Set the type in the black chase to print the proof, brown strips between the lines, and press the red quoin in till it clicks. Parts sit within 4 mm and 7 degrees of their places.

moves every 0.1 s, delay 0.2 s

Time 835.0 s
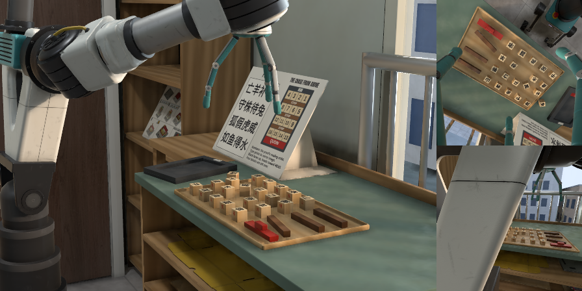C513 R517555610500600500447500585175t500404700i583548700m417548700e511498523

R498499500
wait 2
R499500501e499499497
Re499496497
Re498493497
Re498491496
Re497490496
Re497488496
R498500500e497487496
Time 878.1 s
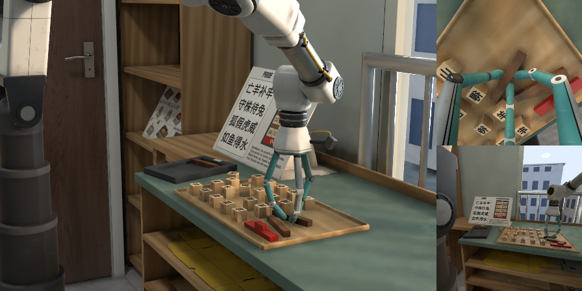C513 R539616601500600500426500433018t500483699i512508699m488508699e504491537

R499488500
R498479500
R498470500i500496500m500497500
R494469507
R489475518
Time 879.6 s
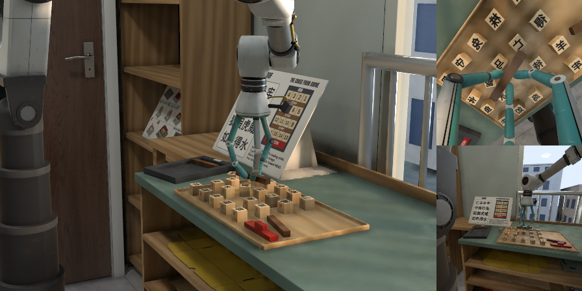C513 R517603640498600502425500434018t500482700i512508699m488508699e512486559

R462499567502500500500
R462499566502500500500
R461500567502500501500
R461501566502500501500e492508560
R461502567
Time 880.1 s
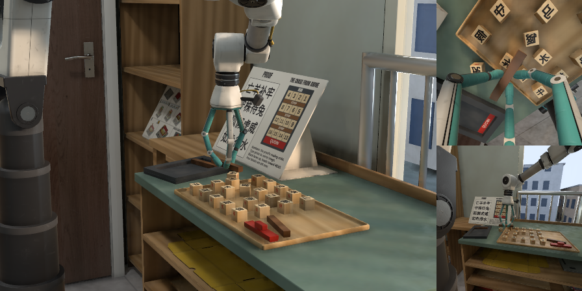C513 R502603668498600504425501434018t500482700i512508699m488508699e514489584

R462503566502500500500
R463504565502501500500
R465505561502501500500
R469505554502500500500
R474506543502500500500
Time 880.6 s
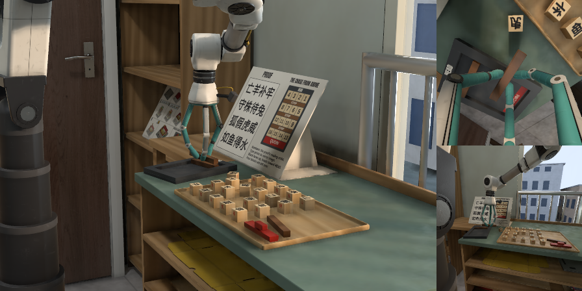C513 R486604696497600506425501434018t500482700i512508699m488508699e509493611

R482505529
R490502516
hold
hold
hold
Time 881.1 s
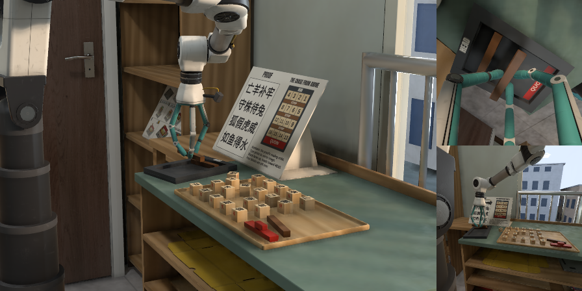C513 R478606710496600508425502434018t500482700i512508699m488508699e502498626

hold
hold
R499500500
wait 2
R498507500499499499500
R498514500498499499500
R498518500
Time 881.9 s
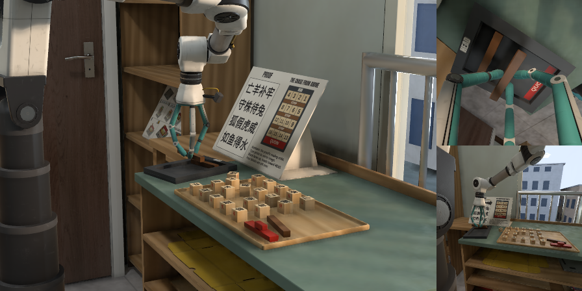C513 R478607711496600508425503434018t500482700i512508699m488508699e502498626

R499516500499500499500
R500511498
R501507497500500499500
R501504498499500498500
R500504500497500497500
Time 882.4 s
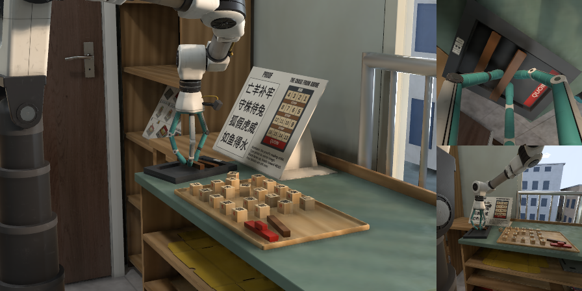C513 R478613710497600506425502434018t500482700i512508699m488508699e500502628

R498503501496500496500
R497503502495500495500t500504499
R498503502496500496500t500501500i500499500m500499500
R498502502t500499500i501500500m499500500
R498501501498500499500t500499500i501501500m499501500
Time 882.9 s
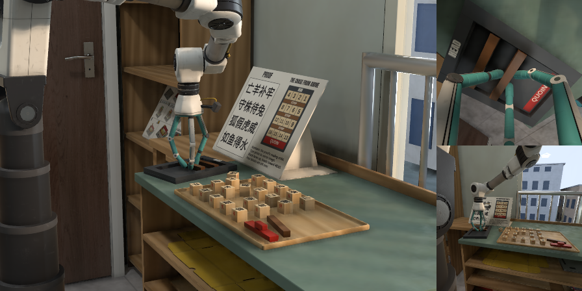C513 R479615710501600502425503433018t500482700i512508699m488507699e498502631

Rt500498500i502501500m498501500
Rt500498500i503501500m497502500
Rt500495500i507503500m493504500
Rm492504500
Rt500498499m492504500
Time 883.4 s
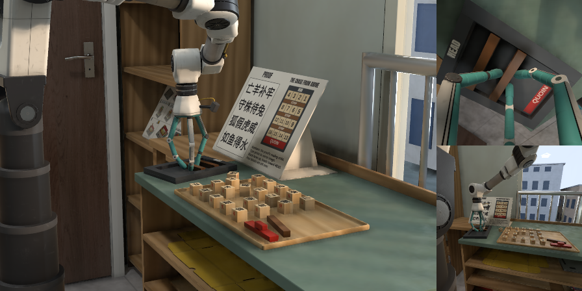C513 R479616710503600499425502433022t500479700i514509699m486508699e496502633

Ri502501500m494503500
Rm495502501
R499493500m497501501
R499482500
R502476493500501500500t500496500i504502500m498501500
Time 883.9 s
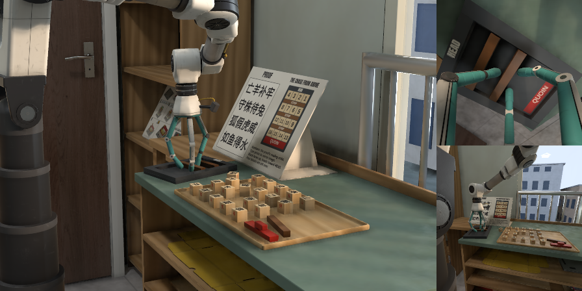C513 R479616710503600499426502433036t500476699i520512699m478513699e496502633

R507479480500502500500m500501500
R515486462500504500500m501500500e522483467
R522491445500506500500e527483454
R527493433500508501500e530483440
R529494428500508501500
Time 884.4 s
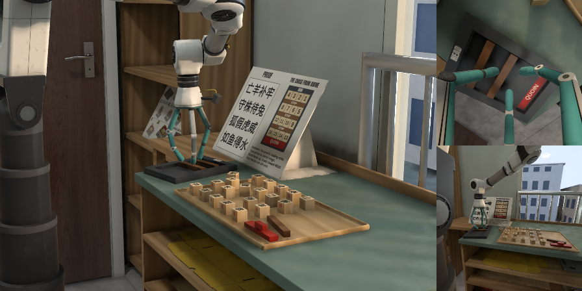C513 R481609705503600500424502435043t500472699i524514699m475514700e501497628

R529495426500508501500
R529496426499508501500
R529497426499509501500
R529497426499509501500e510489427
R529498426499509501500e505489427
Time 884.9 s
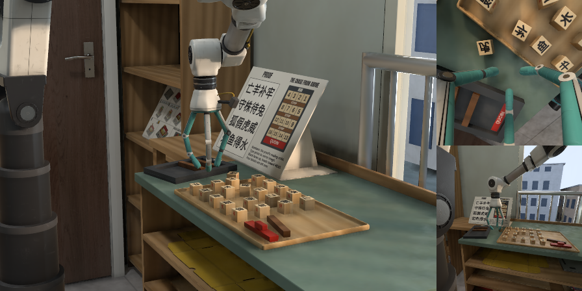C513 R493607675503600500417502444042t500472699i524514699m476514700e512490601

R529498426499508500500
R529498427499508500500
R529499426499508501500
R529499427500509501500e484504423
R530500426500509501500e478507421
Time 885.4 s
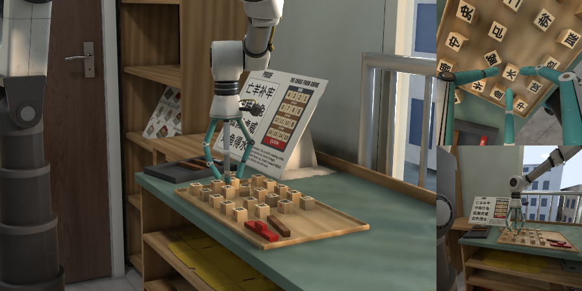C513 R506606644502600500411501454042t500472699i524514699m476514700e514486570

R529501425500509500500
R530501425500508500500
R528502427499508500500
R527502431499508500500
R523503440499507500500
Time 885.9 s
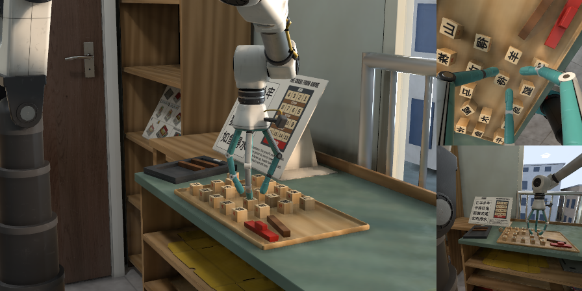C513 R519607614500600500406501466042t500472699i524514699m476514700e505488539

R518504452500505500500
R512503468500504500500
R506501483
hold
hold
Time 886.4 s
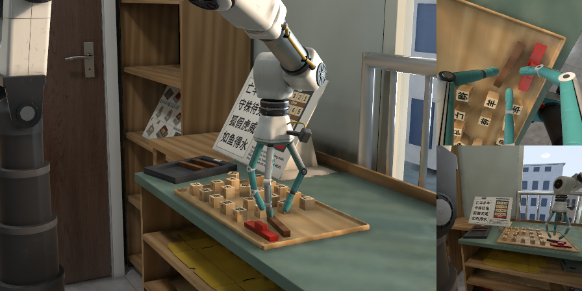C513 R529609590500600500403500475042t500472699i524514699m476514700e495489522

hold
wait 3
R499498502
hold
hold
hold
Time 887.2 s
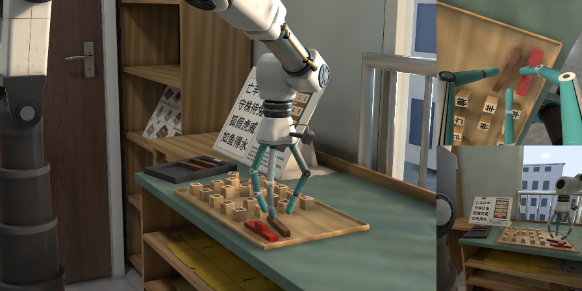C513 R529609588500600500403500476042t500472699i524514699m476514700e495489521

R498499500
hold
R498500500
R499505500500499500500
R499512500500498500500t500502501i498499500m503498500
R499516500t500504501i496498500m505497500
R499516500
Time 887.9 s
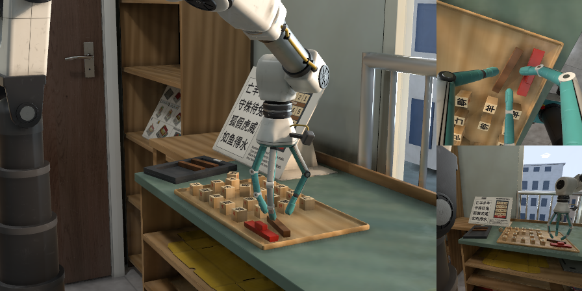C513 R529610588500600500403500475042t500472699i524514699m476514700e495489521

R499512500t500506500i496498500m505497500
R498509500t500506500i496497500m505497500
Rt500506500i496497500
Rt500506500i496498500m505497500
Rt500506500i496498500m505497500
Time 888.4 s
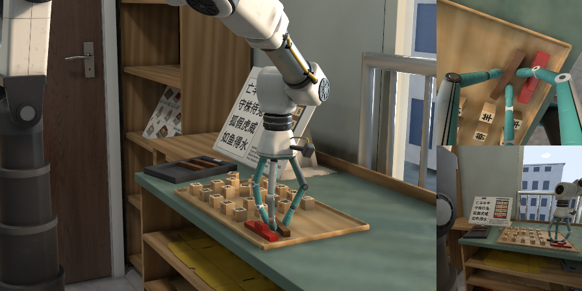C513 R529616588500600500403500474026t500480700i518510699m484509700e496491524

Rt500501499i496498500m500499500
Ri496497500
Ri496497500
Ri496496500
Rt500501500i495496500
Ri495496500
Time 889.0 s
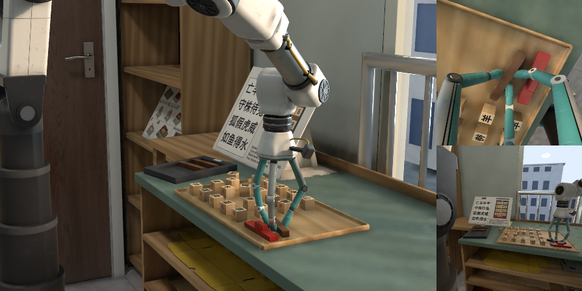C513 R529616588500600500403500474021t500482700i513508700m486508700e496491524

Rt500501500i494496499
Rt500504499i496496498m504498499
Rt500506498i496495497m506497498
R499495501t500507498m507496498
R499489501m503497499
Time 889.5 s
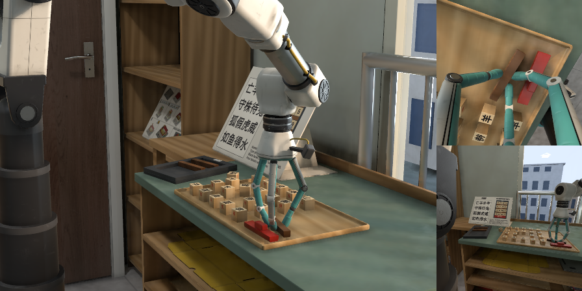C513 R529616588500600500403500474018t500481700i508506700m486508700e496491524

R499479501i497495499m500497500
R498470500
R495469507500499500500i496495498m503497499
R488475518500497500500
R480483536500495500500
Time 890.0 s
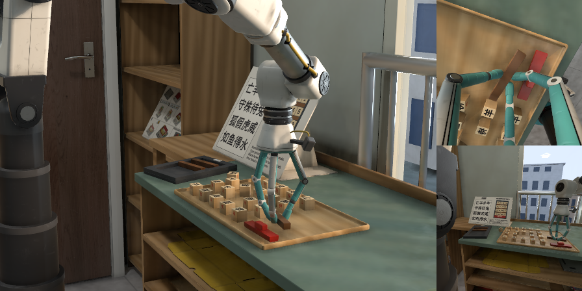C513 R530611588500600500403500474014t500481700i507506700m490507699e495490522

R472489552501494500500
R466492563501493500500
R462493568502493500500e526501544
R461494570502492501500
R462495569502492501500
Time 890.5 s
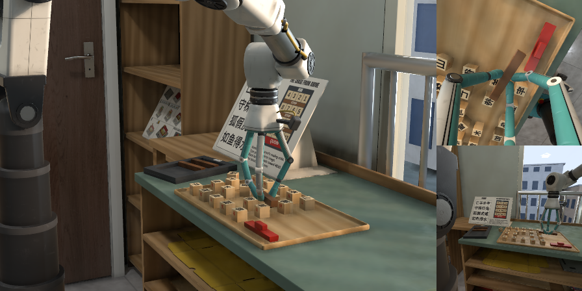C513 R522604603500600501405500468013t500481700i506506699m491507699e499489528

R462496569502492501500
R462497569502493500500i498495499m501497499e521503561
R461498570502493500500e518504563
R461498570502493500500e514506565
R461499569502492500500e510508564
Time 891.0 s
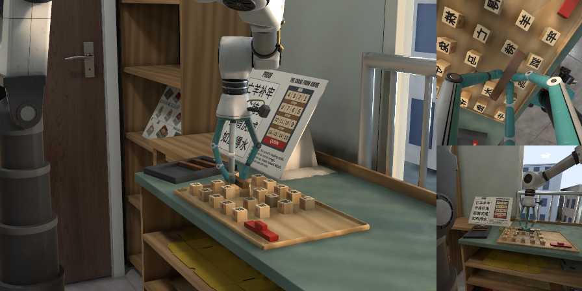C513 R506603632499600503409500457013t500481700i506506699m491507699e510490551

R462500569502492501500e506508566
R462501569502492501500e501511568
R462500570503492501500i499494499e497510566
R461501569503492500500e492514566
R461502569503493500500e488513566
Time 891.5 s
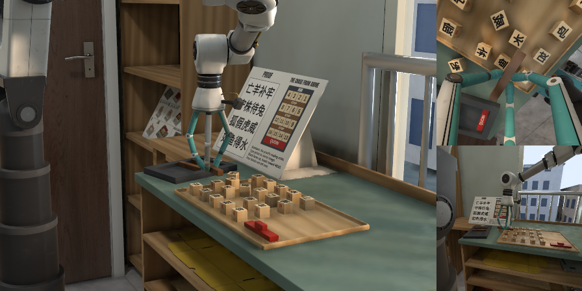C513 R491603661498600505415501448013t500481700i506506699m491507699e514492580

R462504567502493500500
R465505564502493501500
R469505556502494501500
R475506545502495500500
R482505531
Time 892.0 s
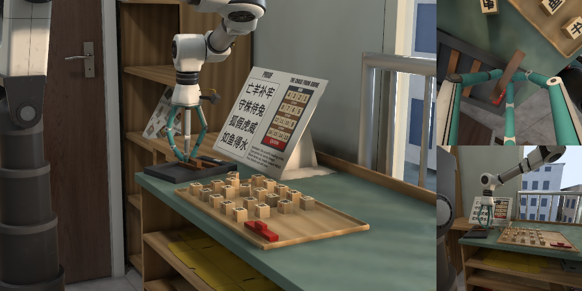C513 R476604690496600507421501439013t500481700i506506699m491507699e509498609

hold
R495501507501499500500
R499499501
hold
hold
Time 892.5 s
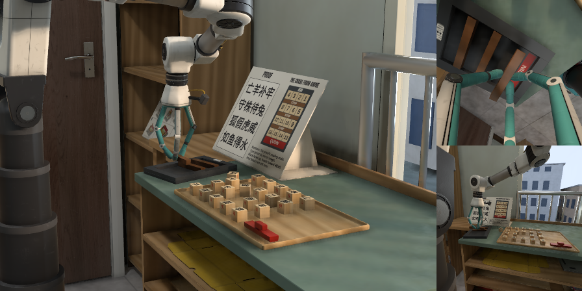C513 R469606702496600508424502435013t500481700i506506699m491507699e504501620

hold
hold
Rm500497499
R499500500
hold
hold
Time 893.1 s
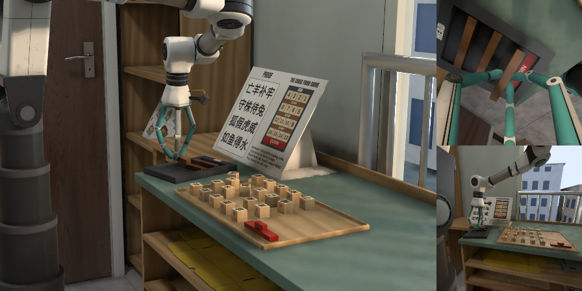C513 R469606702495600509424502435013t500481700i506506699m491507698e504501620

R498507501498500498500
R497514501497500497500
R497518501497500497500
R498517501498500498500
R500512498
